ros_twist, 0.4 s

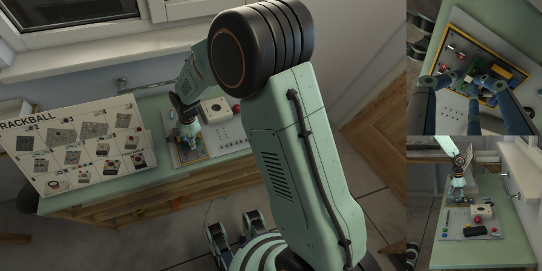R 444 123 36, -1 0 -100, 100 1 -1, 15, tips 0 -32 146, 6 3 147, -7 3 146. Base. Head -17 57. Camera 45 189 698, 52 -16 -84, -30 -95 0

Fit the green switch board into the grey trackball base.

twist: {linear: {x: 0.004, y: 0.000, z: 0.003}, angular: {x: 0.00, y: 0.00, z: 0.00}}
gripper: {position: 0.020}
thumb: {thumb_x: 0.000, thumb_y: 0.000, thumb_z: 0.000}
index: {index_x: 0.003, index_y: 0.005, index_z: -0.002}
middle: {middle_x: -0.001, middle_y: 0.008, middle_z: 0.002}
cmd_vel: {linear: {x: 0.000, y: 0.000}, angular: {z: 0.000}}
head: {pan: 0.00, tilt: 0.00}
